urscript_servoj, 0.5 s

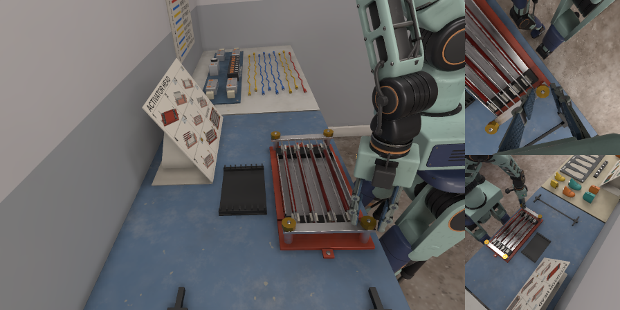R joints -3 37 54 142 -65 32 -135, 210 230 84, -1 -1 -100, -92 39 0, 40. Torso joints 403. Base. Camera 446 658 564, 8 -81 -57, -100 -4 -8
servoj([-0.0520, 0.6409, 0.9346, 2.4830, -1.1416, 0.5558, -2.3495])
rq_move(181)
set_torso([0.403])
set_base([0.000, 0.000, 0.0000])

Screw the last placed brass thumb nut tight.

servoj([-0.0492, 0.6382, 0.9347, 2.4839, -1.1378, 0.5525, -2.3445])
rq_move(218)
